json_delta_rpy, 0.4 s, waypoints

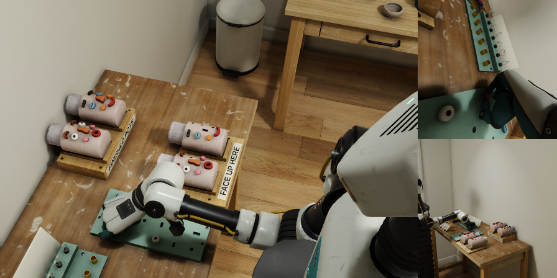R 491 -226 12, 27 -17 -95, 70 71 7, 8, tips 17 30 106, 18 64 108, 6 43 74, -10 40 66, -21 39 60. Base. Camera 140 286 1107, 15 -60 -78, -97 -25 1

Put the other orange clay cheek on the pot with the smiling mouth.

{"arm": {"position": {"x": 0.2, "y": 0.0, "z": -1.1}, "rotation": {"roll": -0.5, "pitch": 0.3, "yaw": 0.3}, "grip": 0.02, "thumb": {"thumb_x": 0.2, "thumb_y": 2.4, "thumb_z": 0.2}, "index": {"index_x": 0.1, "index_y": -6.0, "index_z": 0.1}, "middle": {"middle_x": -0.3, "middle_y": 0.3, "middle_z": -0.6}, "ring": {"ring_x": -0.1, "ring_y": 0.2, "ring_z": -0.1}, "little": {"little_x": 0.3, "little_y": 0.1, "little_z": -0.1}}, "base": {"forward": 0.4, "left": 0.4, "turn_left": 0.0}}
